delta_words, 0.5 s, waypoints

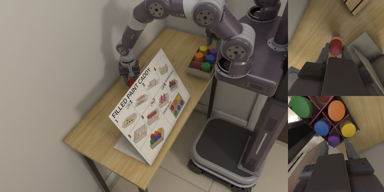R 291 870 1079, 1 100 0, -53 1 85, 56. L -148 869 851, 0 100 0, 100 0 3, 42. Base. Camera 969, -8 75 65, 99 10 0

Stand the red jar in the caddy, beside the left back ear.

R left 39 up 38 away 65 tipaway 0 open 4 L right 23 up 68 away 24 ccw 4 close 10 B500500500
